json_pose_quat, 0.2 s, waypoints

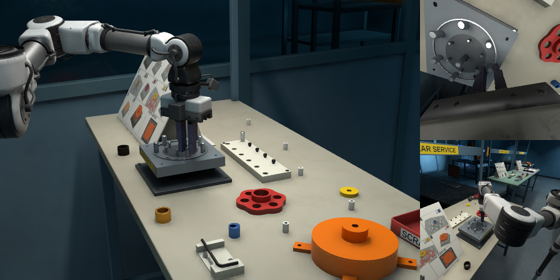R 631 69 92, 0 1 -100, 56 -83 -1, 17. Base. Camera 266 -966 490, 36 87 -33, 92 -39 -3
{"arm": {"position": [0.631, 0.069, 0.092], "rotation": [0.005, -0.955, -0.295, -0.001], "gripper": 0.017}, "base": [0.000, 0.000, 0.000]}

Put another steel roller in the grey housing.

{"arm": {"position": [0.631, 0.069, 0.094], "rotation": [0.005, -0.956, -0.295, -0.001], "gripper": 0.026}}
